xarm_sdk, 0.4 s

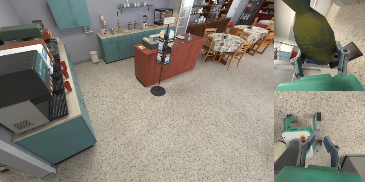R 222 -197 621, 0 0 -100, -26 -96 0, 28. L 472 168 983, 97 0 -23, -18 -62 -76, 83. Base. Camera -2187 652 2044, -38 -62 -68, -85 53 -1
right.set_servo_cartesian([221.6, -196.7, 620.7, 179.8, 0.0, -15.3])
right.set_gripper_position(205)
left.set_servo_cartesian([471.9, 168.3, 982.8, -106.5, -37.3, -80.0])
left.set_gripper_position(606)
base.move(0.0, 0.0, 0.0)

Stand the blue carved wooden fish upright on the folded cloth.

right.set_servo_cartesian([221.2, -196.4, 620.9, 179.8, 0.0, -15.3])
left.set_servo_cartesian([471.3, 168.7, 983.2, -106.5, -37.3, -80.1])
left.set_gripper_position(535)
base.move(98.2, -0.3, 1.8)
